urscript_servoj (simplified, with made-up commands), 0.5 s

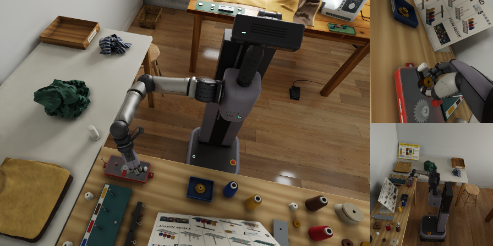R joints 123 96 65 95 -71 -68 -37, 434 -407 832, -1 1 -100, 83 56 0, 21, tips 13 23 104, 20 57 105, 5 57 105, -8 34 54. Torso joints 610. Base. Camera 761 -202 1728, -55 -3 -83, -14 99 6
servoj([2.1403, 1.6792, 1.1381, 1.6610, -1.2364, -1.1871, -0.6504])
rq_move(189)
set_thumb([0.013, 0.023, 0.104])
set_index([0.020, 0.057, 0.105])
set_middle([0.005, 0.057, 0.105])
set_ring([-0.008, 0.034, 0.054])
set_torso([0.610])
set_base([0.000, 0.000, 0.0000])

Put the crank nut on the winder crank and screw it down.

servoj([2.1108, 1.7749, 1.1930, 1.9240, -1.7106, -1.1112, 0.1593])
rq_move(250)
set_thumb([0.015, 0.044, 0.097])
set_index([0.019, 0.047, 0.102])
set_middle([0.005, 0.047, 0.101])
set_ring([-0.008, 0.034, 0.053])
set_base([0.000, 0.000, -0.0001])
